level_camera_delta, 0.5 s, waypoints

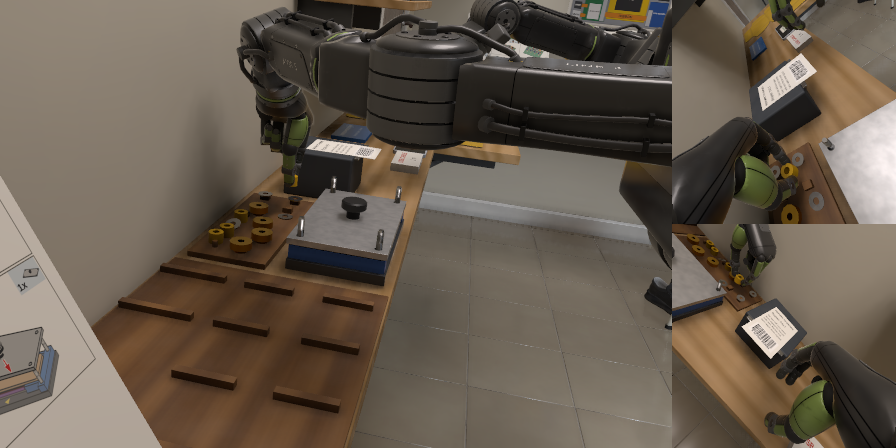R 164 215 1071, 0 100 0, -100 0 -6, 43, tips 15 18 125, 24 75 126, 6 76 125, -10 40 66, -22 39 60. L -40 265 883, 0 100 -1, -14 -1 -99, 4, tips 16 -33 124, 16 -61 125, 7 -44 63, -10 -41 57, -21 -40 52. Base. Camera 327, 3 35 93, 100 -10 0

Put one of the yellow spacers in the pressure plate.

R500500500t500500500i500501500m500500500l500500500 L563473495501468499496t501490497i502510497m500499499r500498498l500499499 B500500500
